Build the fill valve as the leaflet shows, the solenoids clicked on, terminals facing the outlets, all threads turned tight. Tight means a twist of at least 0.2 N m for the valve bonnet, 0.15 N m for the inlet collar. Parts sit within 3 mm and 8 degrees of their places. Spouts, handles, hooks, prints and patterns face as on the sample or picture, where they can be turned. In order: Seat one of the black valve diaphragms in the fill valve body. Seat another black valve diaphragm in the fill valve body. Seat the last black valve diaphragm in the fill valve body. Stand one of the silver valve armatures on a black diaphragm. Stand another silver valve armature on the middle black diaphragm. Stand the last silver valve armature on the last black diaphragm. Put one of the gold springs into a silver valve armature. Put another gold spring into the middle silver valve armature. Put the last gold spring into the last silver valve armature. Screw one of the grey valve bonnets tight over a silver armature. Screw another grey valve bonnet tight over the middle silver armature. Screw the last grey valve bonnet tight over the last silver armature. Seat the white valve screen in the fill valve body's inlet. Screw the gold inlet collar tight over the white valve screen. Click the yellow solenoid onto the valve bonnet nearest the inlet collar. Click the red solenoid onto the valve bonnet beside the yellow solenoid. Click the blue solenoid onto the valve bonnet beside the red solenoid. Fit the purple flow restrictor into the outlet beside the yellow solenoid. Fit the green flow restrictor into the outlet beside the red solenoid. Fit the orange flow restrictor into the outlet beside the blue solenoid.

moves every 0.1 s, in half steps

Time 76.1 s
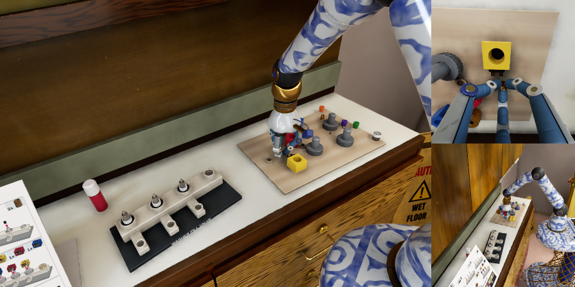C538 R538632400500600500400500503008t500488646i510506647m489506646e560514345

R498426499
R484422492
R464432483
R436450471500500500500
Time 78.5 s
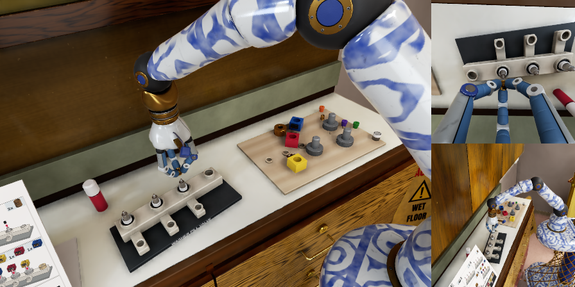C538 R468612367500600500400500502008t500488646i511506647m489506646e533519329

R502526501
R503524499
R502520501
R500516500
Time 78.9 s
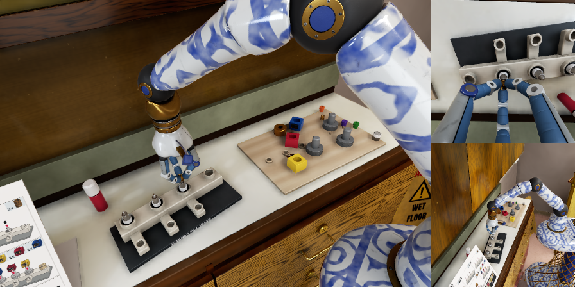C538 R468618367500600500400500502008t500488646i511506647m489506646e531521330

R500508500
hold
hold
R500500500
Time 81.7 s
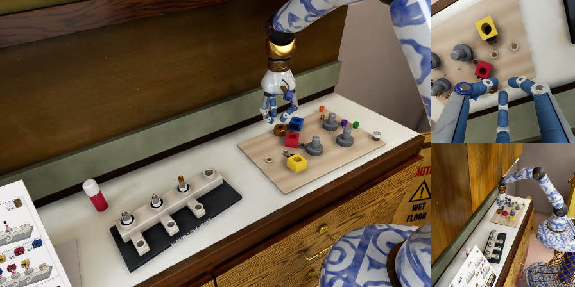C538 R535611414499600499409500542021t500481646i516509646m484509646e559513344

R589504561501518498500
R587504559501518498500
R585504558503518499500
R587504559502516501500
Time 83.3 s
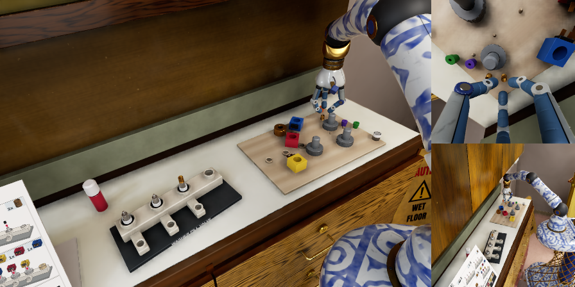C538 R584628447500600500426500567021t500481646i516509646m484509646e577538371

hold
R500506500
R500514500
R497524501
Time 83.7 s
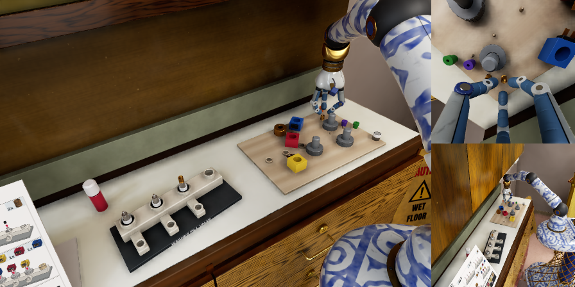C538 R584630447500600500426500567021t500481646i516509646m484509646e577538372

R497528501
R498524499
R500516500t500502500i498499500m502499500
R500508500t500504500i496498500m504498500
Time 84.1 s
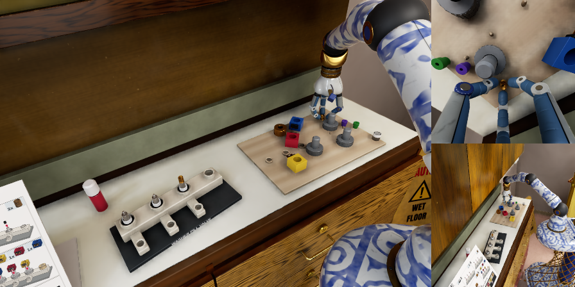C538 R584635448500600500426500567020t500482646i516509646m485509646e577541373

hold
Rt500504500i496498500m504498500
Rt500504500i496497500m504498500
Rt500504500i496497500m504498500
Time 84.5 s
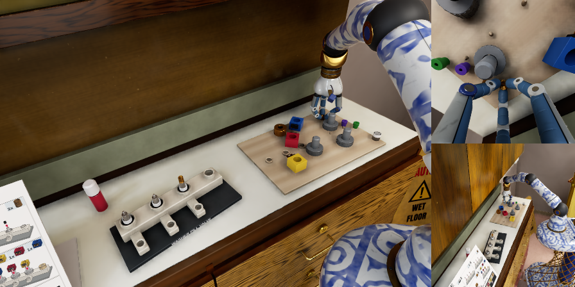C538 R584635448500600500426500567011t500486646i512507647m488507647e577541373

Rt500499500i499499499m501499499
R500498500t500503498i495497497m505497497
R500486500t500506496i491495494m509495494
R500470500t500509496i489494494m511494494
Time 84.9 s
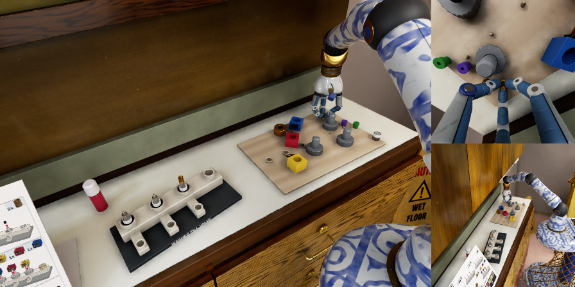C538 R584633448500600500426500567009t500487646i511506646m490506646e577540373

R500444500
R499426497m509495495
R491424490
R474434482499498502500
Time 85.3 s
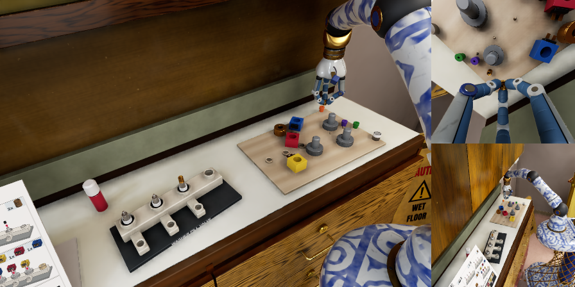C538 R583619447500600500426500567008t500488646i510506646m490506646e577534369

R448456467499496502500
R426476450500496500500
R413484439498496499500
R411488439498494499500
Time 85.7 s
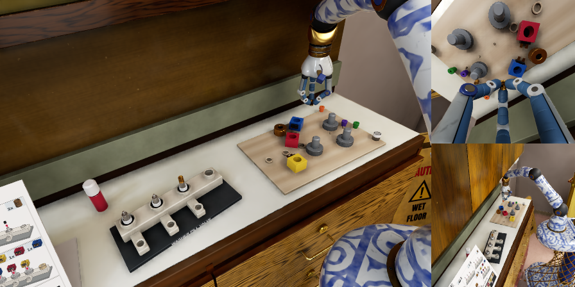C538 R566612435500600500423500564008t500488646i510506646m490506646e570523360

R411494439498494499500
R410498438499494502500e459470455
R410500438499492502500e462476457
R410500438498492499500
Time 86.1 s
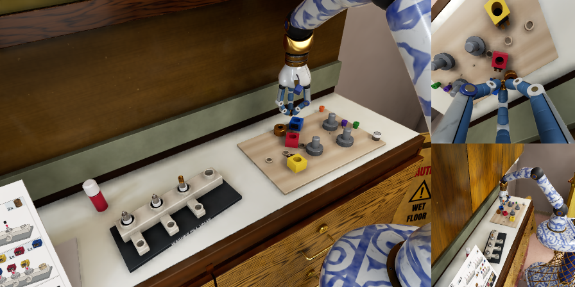C538 R548612423499600501421499561008t500488646i510506646m490506646e562516350

R411498439498492499500
R410498438499492502500
R410500438500492500500
R411500439500492500500
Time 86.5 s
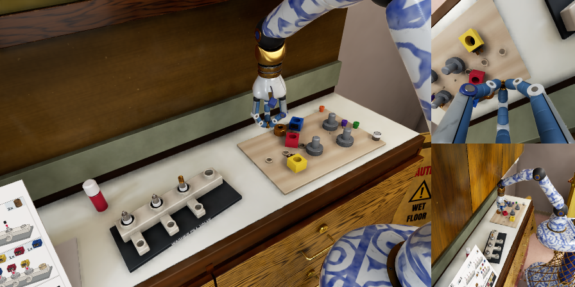C538 R526612408500600501417500555008t500488646i510506646m490506646e555513341

R410500438497492501500
R410500438497492501500
R410500438500492500500
R410500438500492500500
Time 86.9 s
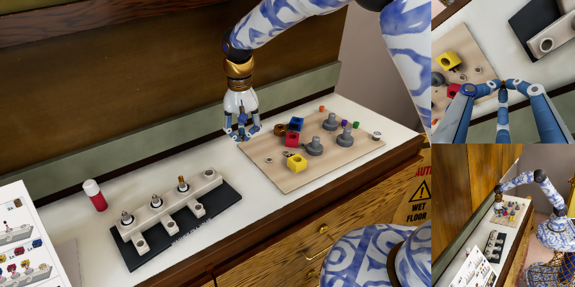C538 R507612394500600500413500550008t500488646i510506646m490506646e549512335

R410500438499492502500i491493494
R409500440499492502500
R410500438499492502500
R410500438500494500500
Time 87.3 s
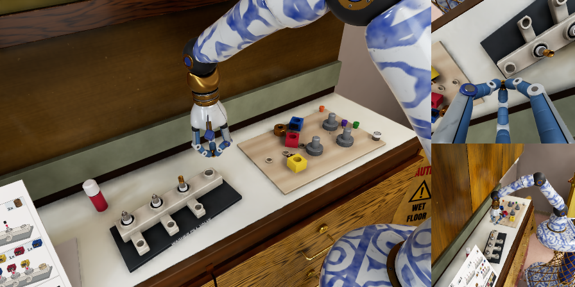C538 R487612380500600500411500545008t500487646i511506646m490505646e542514331

R411500439500494500500
R410500436499494502500
R410500436499494502500
R411500439500494500500
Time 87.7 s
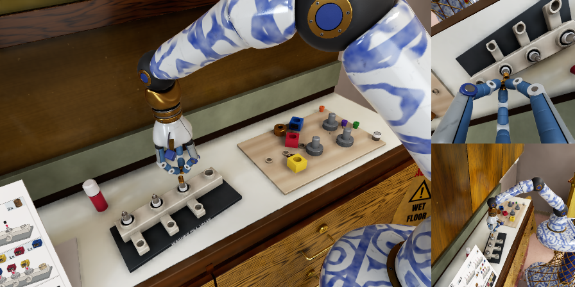C538 R469612368500600500409500541008t500487646i511506646m490505646e532519327

R416500443500496500500
R426500450499496502500
R449500465
R469500478
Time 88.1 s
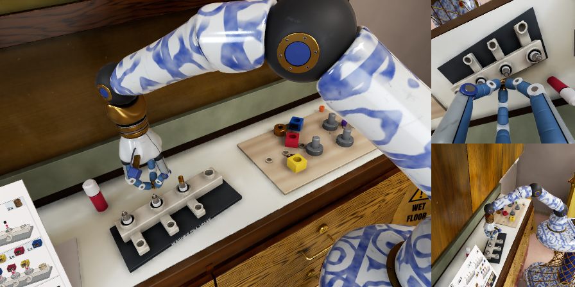C538 R453612357500600500408500539008t500487646i511506646m490505646e524526324

R487500489
hold
R499500502
hold
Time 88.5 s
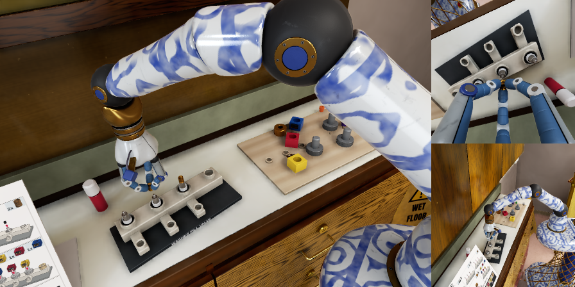C538 R452612356500600500408500539008t500487646i511506646m490505646e523527323

hold
R503506499
R503514499
R503520499
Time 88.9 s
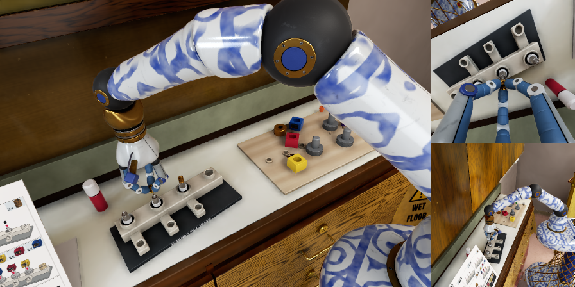C538 R452614356500600500408500539008t500487646i511506646m490505646e522527323

R504522499
R502520501
R500516500
R500512500
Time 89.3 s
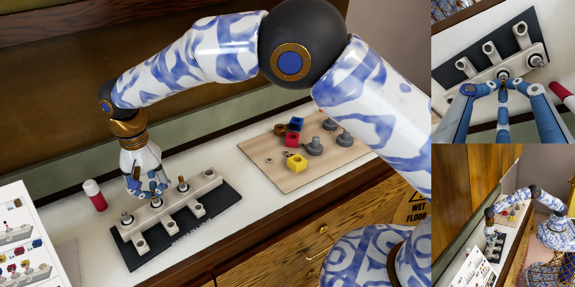C538 R452618356500600500408500539008t500487646i511506646m490505646e522528324

R500510500
Rt500508495i491494495m508495495
hold
hold
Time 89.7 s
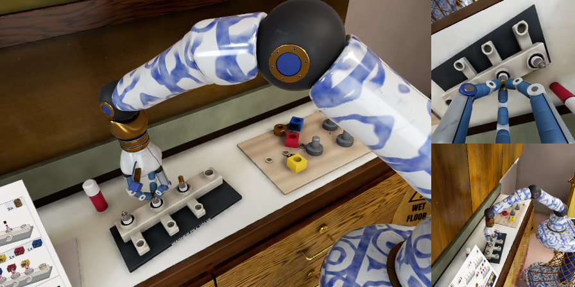C538 R452619356500600500408500539008t500488645i511506646m490505646e521528324

Rt500504498i495497497m504497498
R502500501500498500500t500500501i500499500m500500501
Rt500499501i501500500m499501500
R500498500t500498500i501501500m499501500
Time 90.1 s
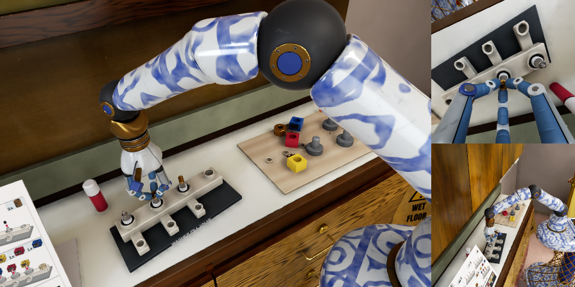C538 R452619356500600500407500538011t500486646i512506646m489506646e522528324

R500488500t500498499i502501499m498501499
R502476501t500498500i502501500
R513460507i502501500
R526452518500502500500t500497501i503502501m496502501
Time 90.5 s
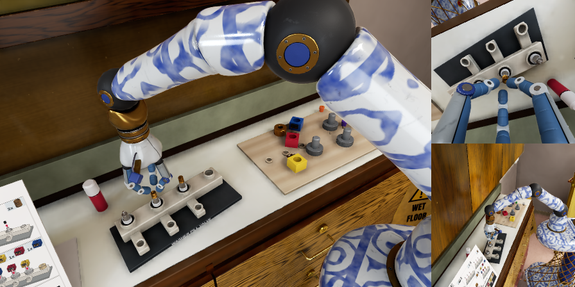C538 R453614356499600500407500538015t500484646i514508646m487507646e523526323

R552460533500504500500t500496500i504502500m496503501
R574474548500504500500i503502500m496503501
R587488554501506498500t500498500
R590498558499508497500
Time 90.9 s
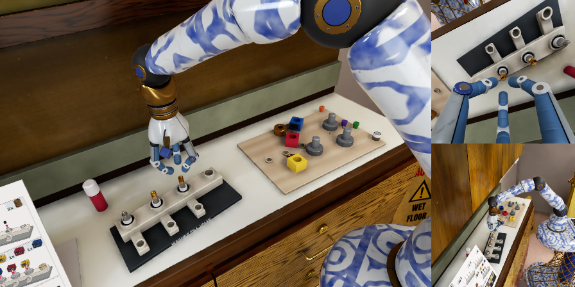C538 R470608367499600500409499542023t500480646i517510646m483510647e533518325

R588502557499508497500
R590502558500508500500
R591502556500508500500
R590502558501508498500
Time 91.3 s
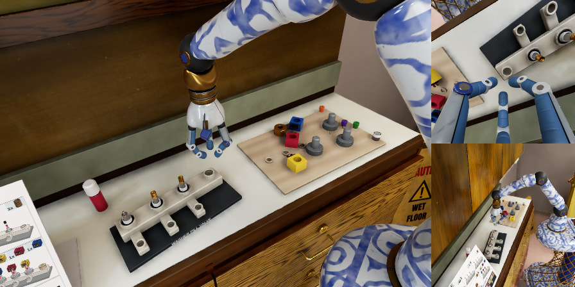C538 R490609380499600500412499547024t500480646i517510646m483510647e543512329

R590504558501508498500
R590504558501510498500
R590502558501510498500
R590502558500510500500
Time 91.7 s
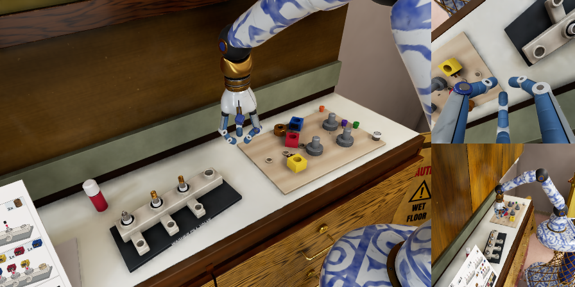C538 R510610393500600500415500553024t500480646i517510646m483510647e550510333

R591504556500510500500
R591504556501510498500
R590502558501510498500e517504523
R588504557500510500500
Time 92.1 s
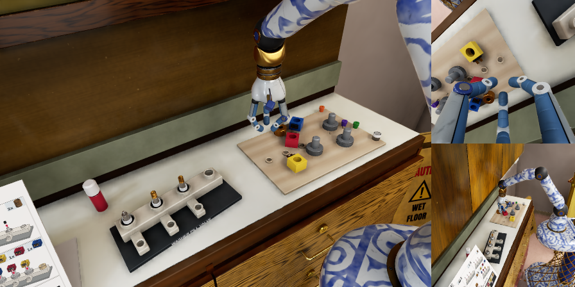C538 R530611405500600500420500560024t500480646i517510646m483510647e556510338

R588504557500510500500
R591502556501510498500
R591502556501510498500
R591504556500510500500
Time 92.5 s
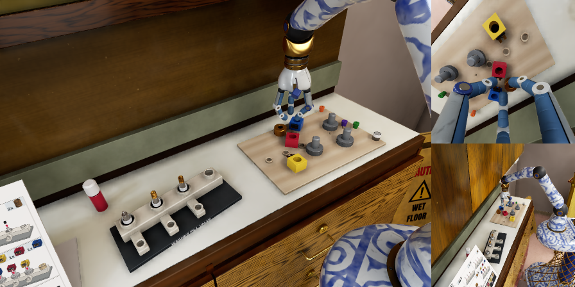C538 R549611418500600499425500566024t500480646i517510646m483510647e561513345

R590504558500508500500
R588504557501508498500
R589504555501508498500
R589504555502508501500
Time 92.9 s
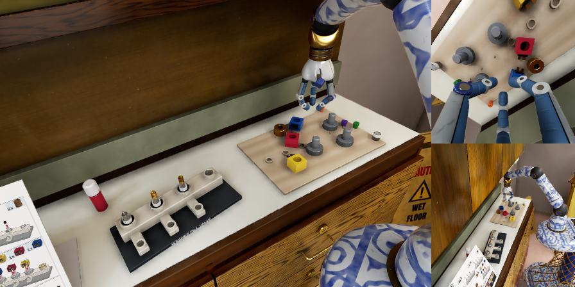C538 R567612429500600499428501570024t500480646i517510646m483510647e568518354

R591506556502508501500
R587510554501506498500
R579520552501506498500
R571532545
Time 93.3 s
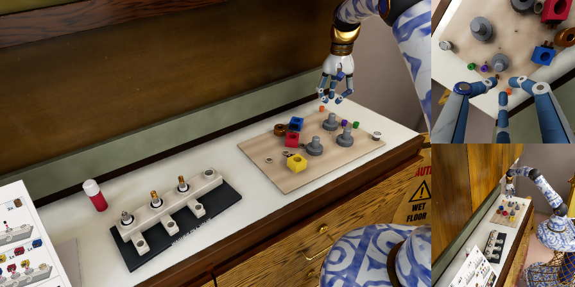C538 R587616442500600499432501574024t500480646i517510646m483510647e576528365

R549548530502504501500
R524558515
R507550505
R500534500
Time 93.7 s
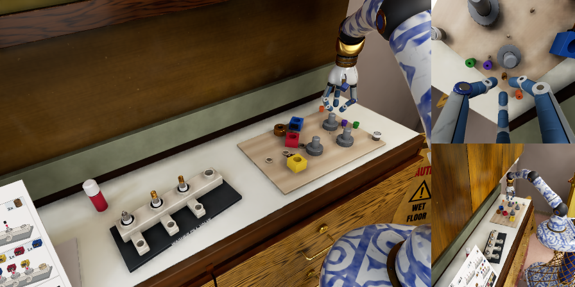C538 R593626445499600499433500575024t500480646i517510646m483510647e580535370

R500516500
hold
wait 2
R498506499
R498514499
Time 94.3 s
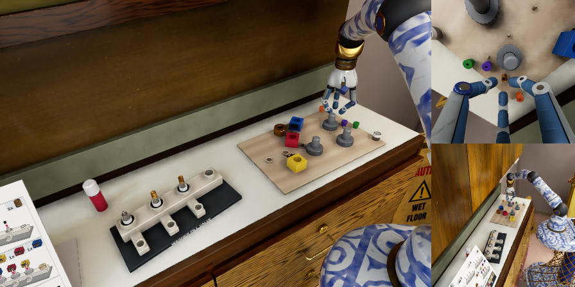C538 R593628445500600500433500575024t500480646i517510646m483510647e580536371

R497522501
R497528501
R498524499
R498516499t500502500i498499500m503498500
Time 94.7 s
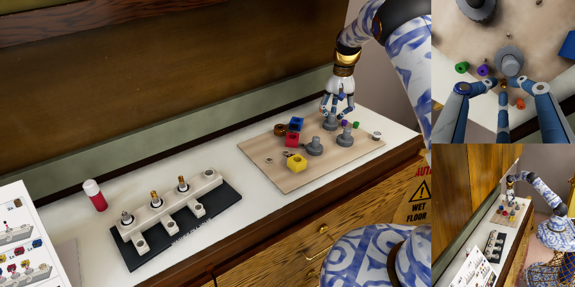C538 R592634445500600500433500575024t500480646i517510646m483510647e580539372

R500508500t500505500i497498500m504497500
Rm504497500
Rt500505500i496498500m505497500
Rt500505500i496498500m505497500
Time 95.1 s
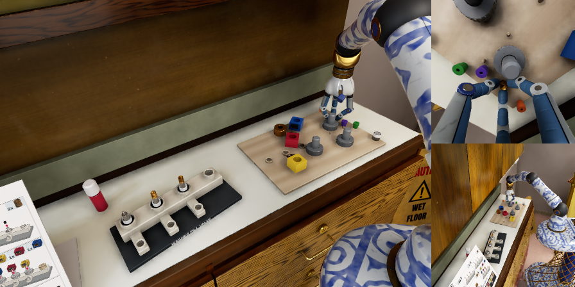C538 R592635445500600500433500575015t500485646i514508646m487507647e580539372

Rt500505500m505497500
Rt500505500i496498500m505497499
R501498498t500502499i497498499m504498498
R500488500t500505497i493496496m508496495
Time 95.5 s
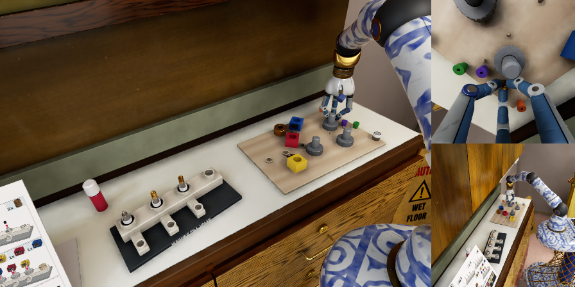C538 R592635445500600500433500575010t500488647i512507647m489506648e580539372

R500472500t500508495i489494493m512493492
R500444500
R497422497m511495494
R488422492i490494494
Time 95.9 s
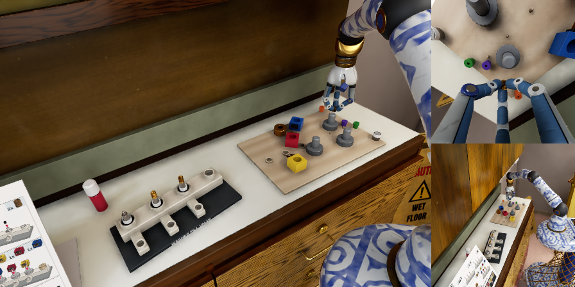C538 R592623445500600500433500575008t500489646i511507646m490504646e580534369

R474434484500498500500
R448456469500496500500i490493494
R424478452500496500500
R412486443500494500500
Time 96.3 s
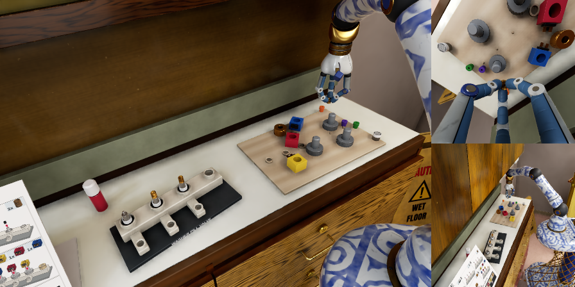C538 R581613438500600501432499573008t500489646i512507646m490505646e575524361

R408486442498494499500e455460452
R406490441497494501500e457466453
R406496441497492501500
R409500440498492499500
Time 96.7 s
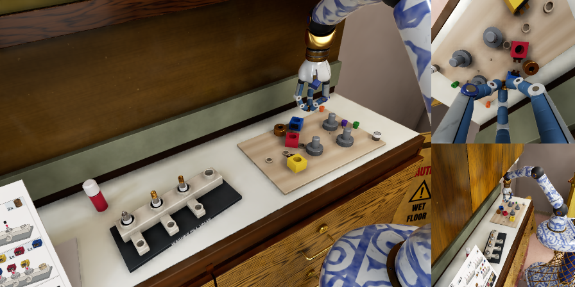C538 R561612425500600500428500569008t500489646i512507646m490505646e566516351

R408500442500492500500
R406500441499492502500
R407500439499492502500
R408500442498490499500
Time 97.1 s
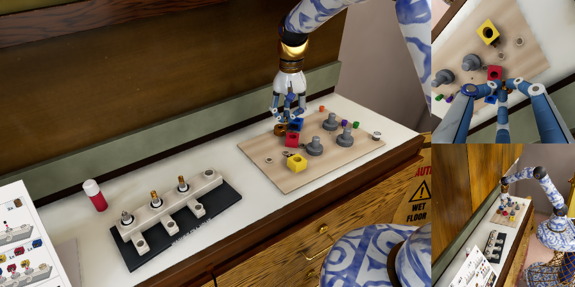C538 R543612414500600500424499565008t500489646i512507646m490505646e559512342

R408498442498490499500m511497494
R408500442499490502500
R406500441499492502500
R406500441500492500500
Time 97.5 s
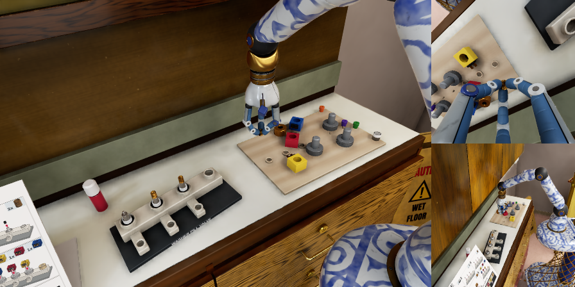C538 R523612401500600500420499560008t500489646i512507646m491505646e553510336

R407500439500490500500
R409500440499490502500
R408500442499490502500
R408500442500490500500
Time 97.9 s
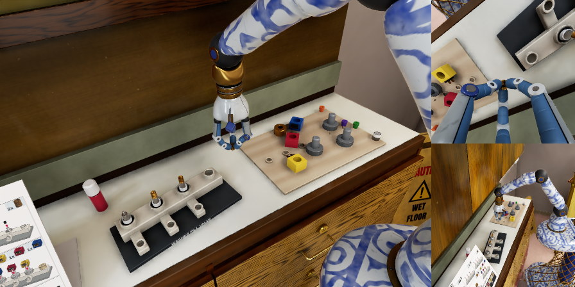C538 R500612386500600500415500553008t500489646i512507646m491505646e546511331

R409500440500492500500
R407500439499492502500
R408500442499490502500
R408500442499490502500
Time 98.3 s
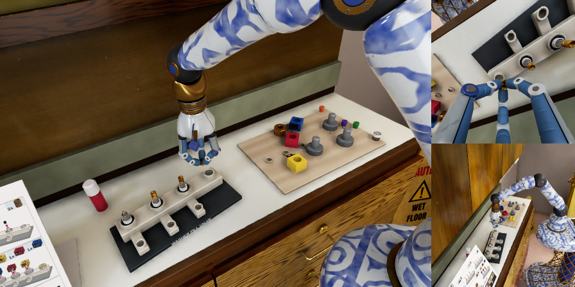C538 R482612374500600500412500548008t500489646i512507646m491505646e538515327

R406500441499492502500
R408500442500494500500
R409500440500494500500
R407500439499492502500
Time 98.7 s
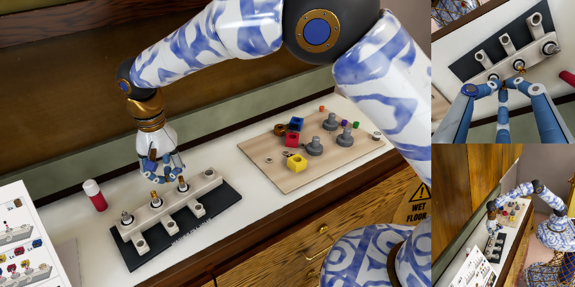C538 R459612359500600500409500542008t500489646i512507646m491505646e527522324

R410500442499492502500
R415500446
R425500450499496502500
R445502463
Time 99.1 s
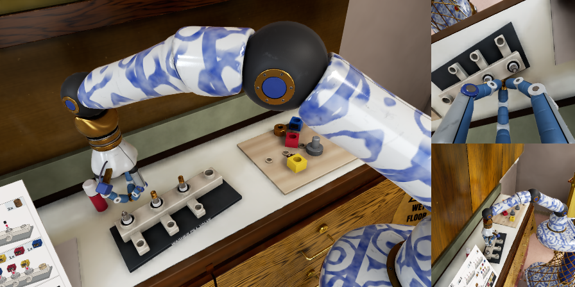C538 R440612347500600500408500538008t500489646i512507646m491505646e516534320

R467500480
R484498490
R497500497m510497495
hold
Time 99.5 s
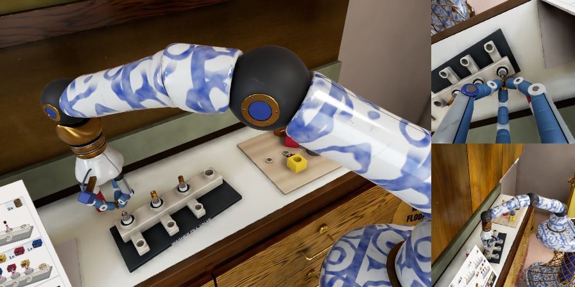C538 R436612344500600500407500538008t500489646i512507646m491505646e513538319

hold
hold
hold
R502510501
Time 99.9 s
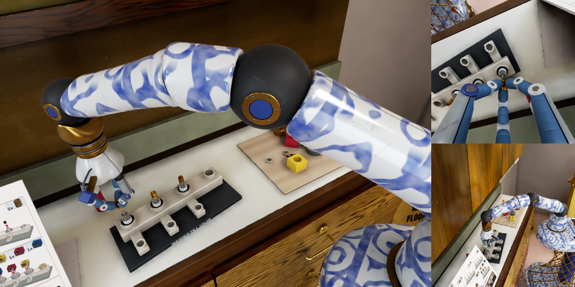C538 R436612344499600500407500538008t500489646i512507646m491505646e513538320

R504522501
R502526501
R502522501
R501520498
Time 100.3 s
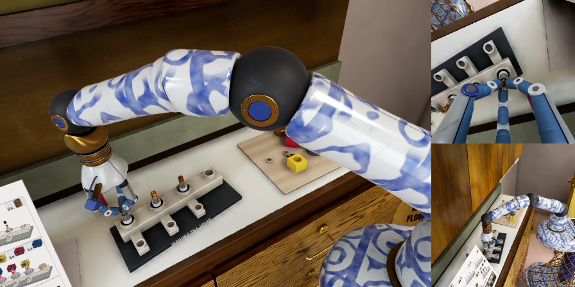C538 R437617345500600500407500538008t500489646i512507646m491505646e513539320

R500516500
R500508500
hold
hold
